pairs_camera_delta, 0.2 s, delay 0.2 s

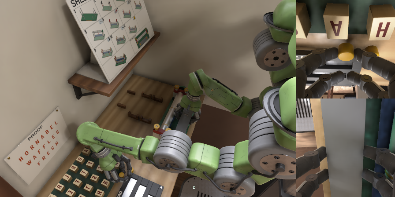R 188 96 1033, -9 68 72, -91 -34 22, 44, tips 19 -30 146, 18 30 146, -18 30 146, -18 -31 146. L -97 314 843, 44 76 48, 40 -64 66, 17, tips 18 16 146, 18 -16 146, -18 -9 144, -18 10 144. Base. Camera 1678, 2 -71 -71

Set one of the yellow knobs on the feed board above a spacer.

R: position x=+0 y=+4 z=+5 rotation rx=-0.1 ry=+0.0 rz=+0.0 grip=+4 thumb thumb_x=+0 thumb_y=-3 thumb_z=+0 index index_x=+0 index_y=+2 index_z=+0 middle middle_x=+0 middle_y=+2 middle_z=+0 ring ring_x=+0 ring_y=-2 ring_z=+0 | L: position x=+0 y=+0 z=+0 grip=-15 thumb thumb_x=+0 thumb_y=-5 thumb_z=-2 index index_x=+0 index_y=+7 index_z=-2 middle middle_x=+0 middle_y=+0 middle_z=+1 ring ring_x=+0 ring_y=+1 ring_z=+1 | base forward=+0 left=+0 turn_left=+0.0
